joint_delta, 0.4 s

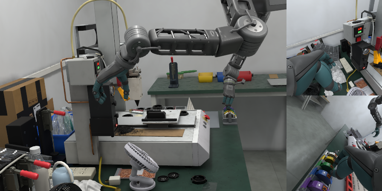R joints 34 52 -103 77 -39 32 28, 256 -251 62, 18 18 -97, -48 88 7, 1, tips 15 36 124, 16 59 125, 7 45 66, -10 41 59. L joints -40 30 63 94 78 -66 -17, 230 690 367, 16 -29 -94, -88 -48 0, 60, tips 15 -9 125, 21 -84 125, 5 -84 125, -13 -85 122. Torso joints 622. Base. Camera -518 1485 629, 60 -76 -24, -79 -60 -7

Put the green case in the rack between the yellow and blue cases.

R500500500500500500500505t500497500i499503500m500500500r500500500 L500500500500500500500501t500500500i500500500m500500500r500500500 B500500500
